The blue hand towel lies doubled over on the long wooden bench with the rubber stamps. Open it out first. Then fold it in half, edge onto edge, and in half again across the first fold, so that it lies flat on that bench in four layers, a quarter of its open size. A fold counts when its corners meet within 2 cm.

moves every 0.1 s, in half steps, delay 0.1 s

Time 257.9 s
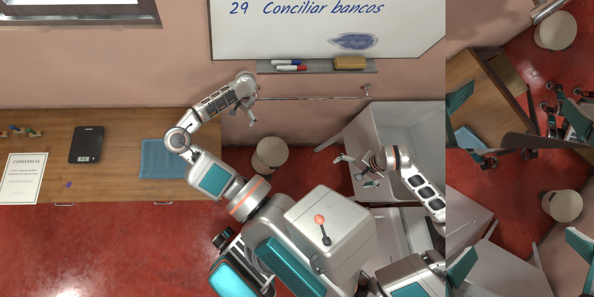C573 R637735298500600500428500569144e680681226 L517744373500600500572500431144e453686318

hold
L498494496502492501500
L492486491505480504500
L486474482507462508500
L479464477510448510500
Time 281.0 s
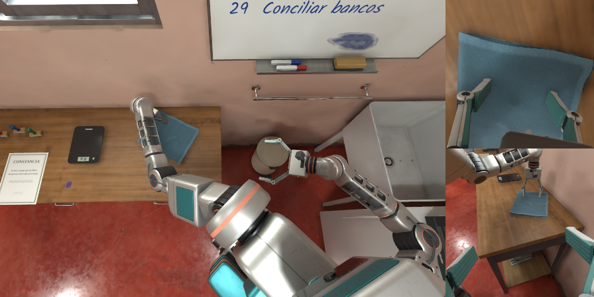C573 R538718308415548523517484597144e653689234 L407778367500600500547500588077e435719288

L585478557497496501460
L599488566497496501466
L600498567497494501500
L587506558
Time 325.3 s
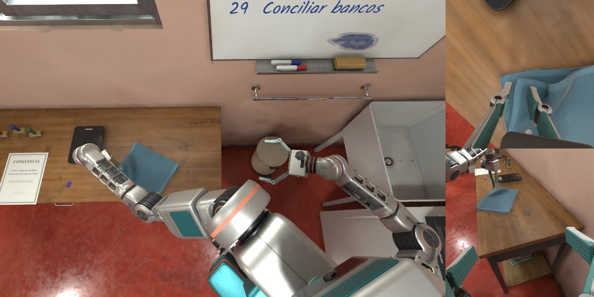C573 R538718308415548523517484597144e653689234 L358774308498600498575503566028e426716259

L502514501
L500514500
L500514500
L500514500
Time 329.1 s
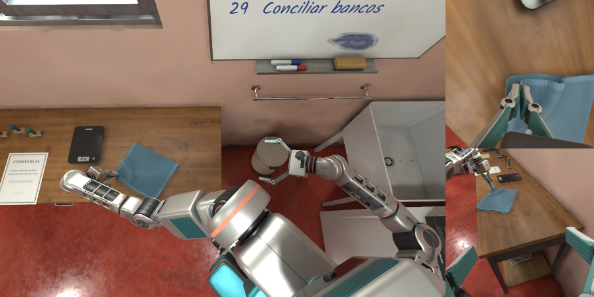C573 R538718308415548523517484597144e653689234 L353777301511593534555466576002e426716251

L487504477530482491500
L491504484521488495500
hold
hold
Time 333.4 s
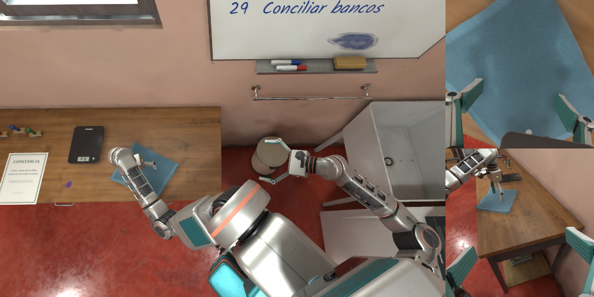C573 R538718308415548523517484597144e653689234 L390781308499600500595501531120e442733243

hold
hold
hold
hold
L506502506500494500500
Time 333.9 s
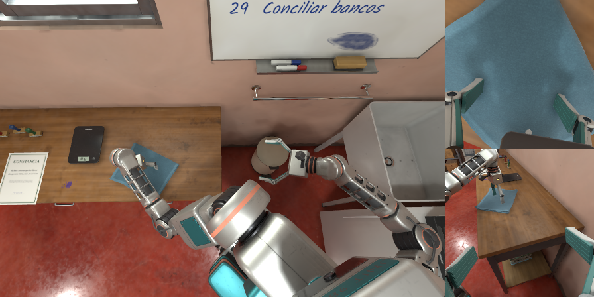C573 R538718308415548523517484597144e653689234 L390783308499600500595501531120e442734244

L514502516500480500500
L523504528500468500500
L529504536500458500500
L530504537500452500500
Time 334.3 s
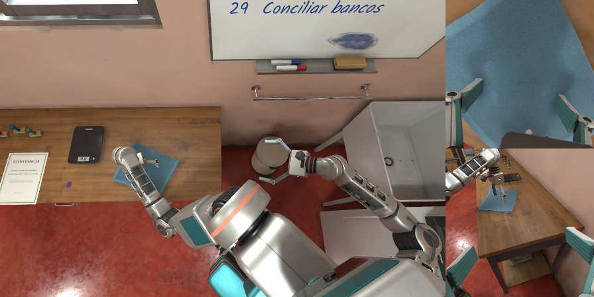C573 R538718308415548523517484597144e653689234 L393783311499600500590501543121e443734245

L531504535500450500500
L530504534500448500500
L528504533500448500500
L526504532500448500500
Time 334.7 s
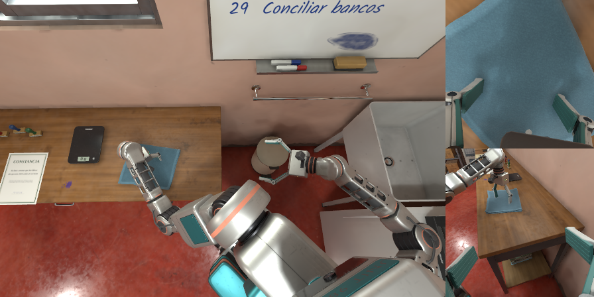C573 R538718308415548523517484597144e653689234 L397783316499600500577501564120e442734247

L526504532501448498500
L525504529501448498500
L524504527500448500500
L523504526500448500500
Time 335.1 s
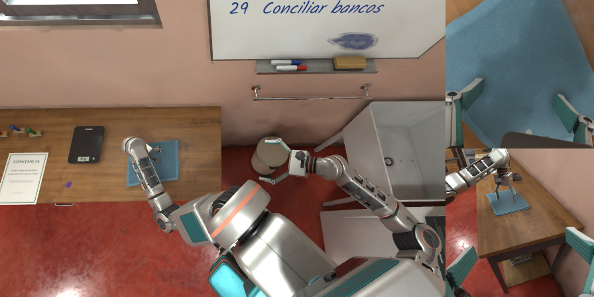C573 R538718308415548523517484597144e653689234 L401783321500600500556500583120e442734249

L519504524502448501500
L519504524502448501500
L518504521500450500500
L516504520501450498500
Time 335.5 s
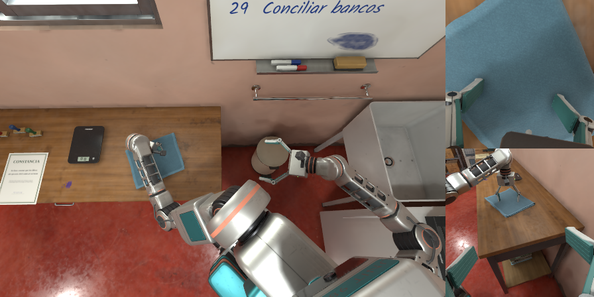C573 R538718308415548523517484597144e653689234 L405783325499600500528500596120e442734251

L516504517501448498500
L516504517501448498500
L516504517500448500500
L514506516500448500500
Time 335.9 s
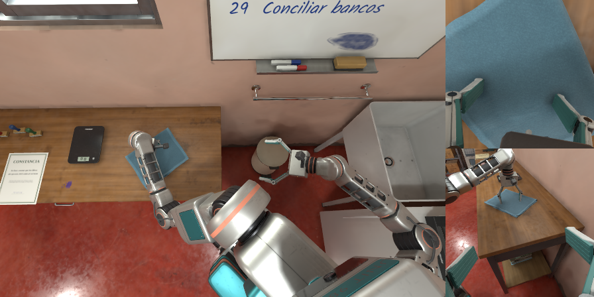C573 R538718308415548523517484597144e653689234 L407783327500600500504500600120e441734252

L514506516500448500500
L512504516500450500500
L511504513502454501497
L508504511502464501496
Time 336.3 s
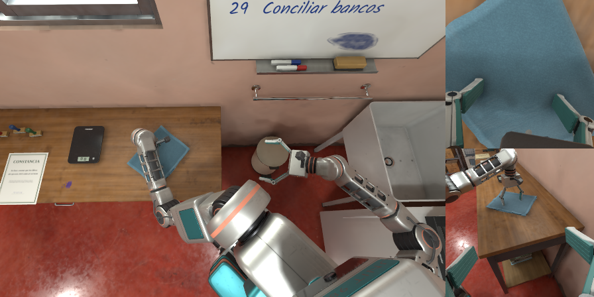C573 R538718308415548523517484597144e653689234 L409783330499600499474500597120e441733254

L506506506501476498509
L504494502501488498500
L502478501
L500470500
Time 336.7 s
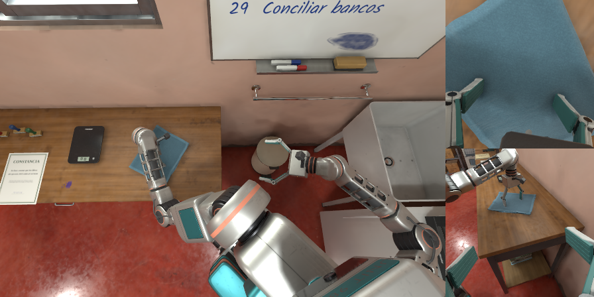C573 R538718308415548523517484597144e653689234 L410782331500600500465500594120e440733254

hold
hold
hold
hold
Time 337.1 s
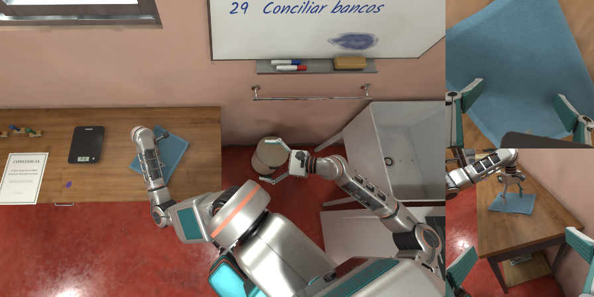C573 R538718308415548523517484597144e653689234 L410779331500600500464500593120e438731253

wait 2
L500488516497514501460
L501476537496528500460
L501464562493548501460e473472567
L501462580493560501460e476468587
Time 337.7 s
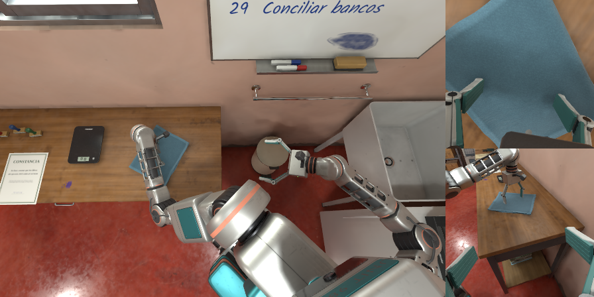C573 R538718308415548523517484597144e653689234 L410777334500600499472501596109e436728258

L502470594491570500460e486470603
L503480601491574500460e495472613
L502496607490574502472e509476620
L502506607490572502500e519478619
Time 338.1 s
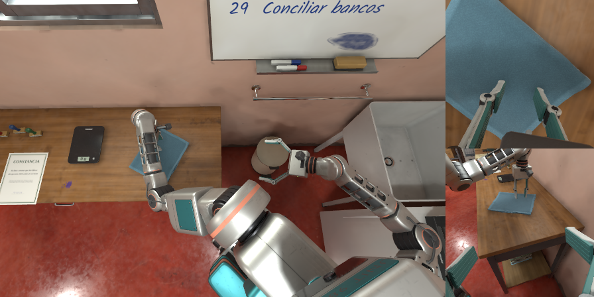C573 R538718308415548523517484597144e653689234 L410773349499600494510506599036e434724276

L503514597493562501500
L502518578496548500500
L501514548499530502500
L500510525
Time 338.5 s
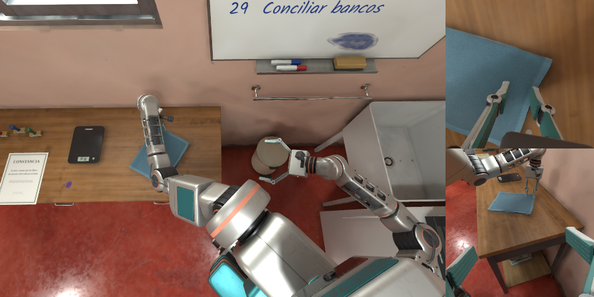C573 R538718308415548523517484597144e653689234 L410774362496599490540511591036e437721289

hold
hold
L500500500
hold
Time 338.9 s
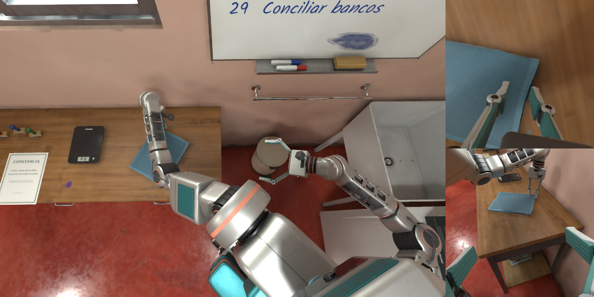C573 R538718308415548523517484597144e653689234 L411775366495599491545511588036e438720291

L500502500
L504506502
L504510505
L506512506
L506512506
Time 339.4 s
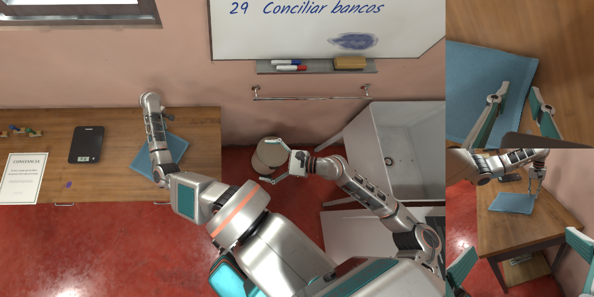C573 R538718308415548523517484597144e653689234 L411776366495599491545511588036e438721291

L505512503
L502514501
L500514500
L500514500
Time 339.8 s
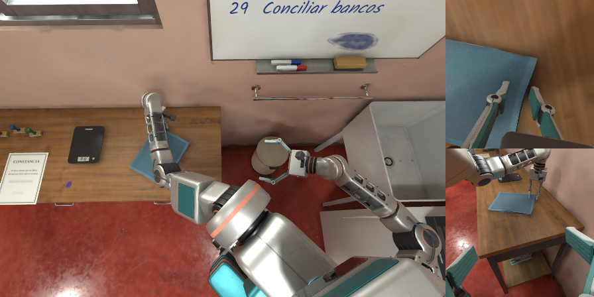C573 R538718308415548523517484597144e653689234 L412778366495599491545511588036e439721292

L500512500
L500512500
L500512500
L500514500
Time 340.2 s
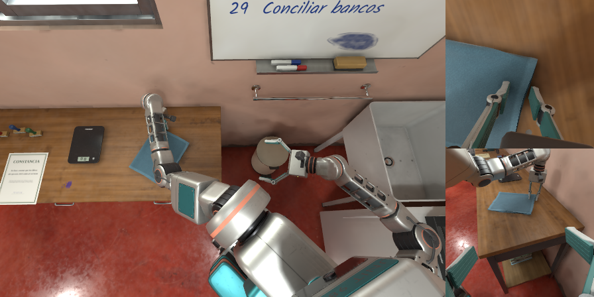C573 R538718308415548523517484597144e653689234 L412780366495599491545511589036e439722292

L500514500
L500500500
hold
hold
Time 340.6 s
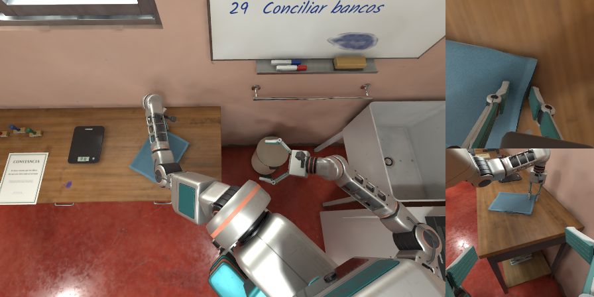C573 R538718308415548523517484597144e653689234 L412781366494599491545511588036e439722292

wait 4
L500504500
hold
hold
hold
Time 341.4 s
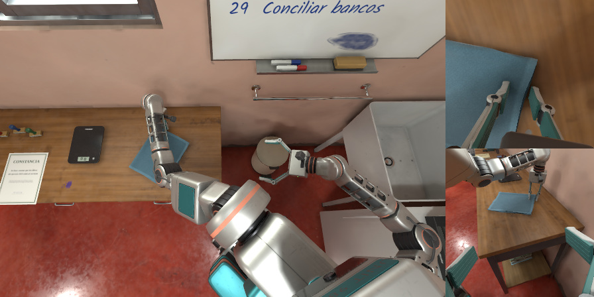C573 R538718308415548523517484597144e653689234 L412781366494599491545511588036e439722292

L500502500500500500490
L500502500500500500490
L500502500500500500490
L500502500501500498490
L500502500501500498490
L500504500501500498490
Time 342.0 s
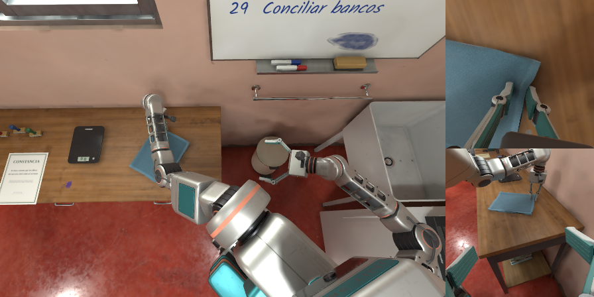C573 R538718308415548523517484597144e653689234 L412781366495599491545511588020e439722292

L500504500500500500492
L500502500500500500493
L501502503500500500495
L501504503500500500495
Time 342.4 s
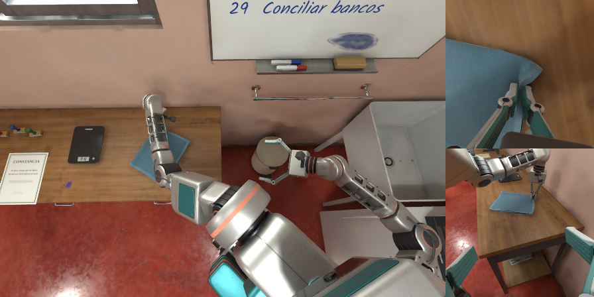C573 R538718308415548523517484597144e653689234 L411781366495599490545511588007e439722292

hold
hold
L499496497507500495500
L497486494515500490500
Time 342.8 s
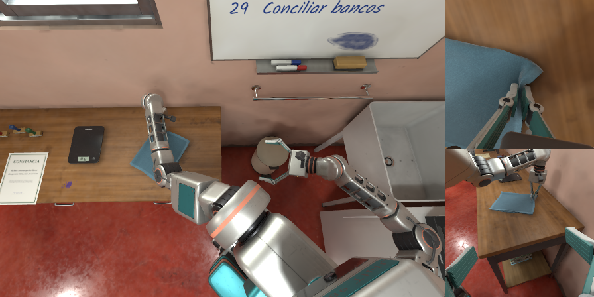C573 R538718308415548523517484597144e653689234 L412781366495599490545511588007e439722292

L493476487526500485500
L491468484534500482500
L489464478538500479500
L486464475541500479500
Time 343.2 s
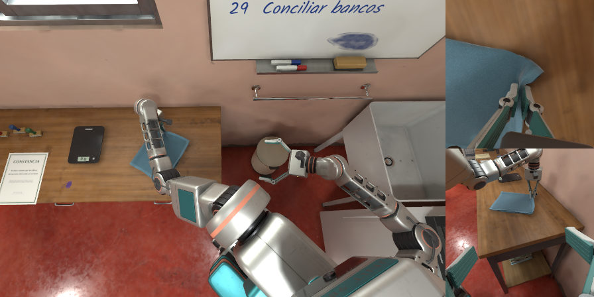C573 R538718308415548523517484597144e653689234 L411777364503600504546495589007e438725285

L486468470542500477500
L487472466543500478500
L487476464543498478500
L487480461543500478500e534542441
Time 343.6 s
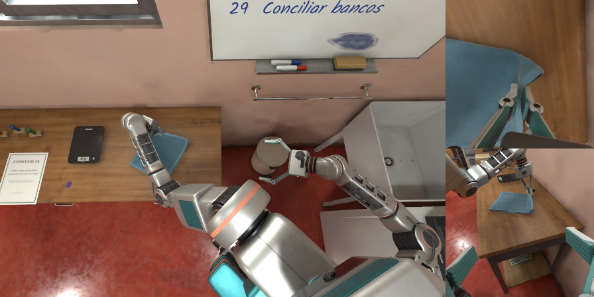C573 R538718308415548523517484597144e653689234 L409772360515595527544469585006e439730273

L488486459542500477500e539542448
L487490457541500479500
L488496455543498480500
L486500454543498480500
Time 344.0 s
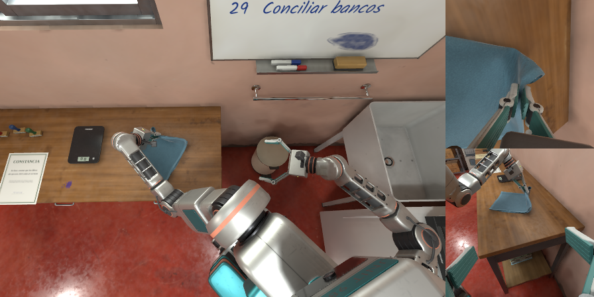C573 R538718308415548523517484597144e653689234 L407770353526584548538446575006e445737264

L487502452543500478500
L488504450543500478500
L487504448543500478500e529520475
L487504448541500479500e524516481
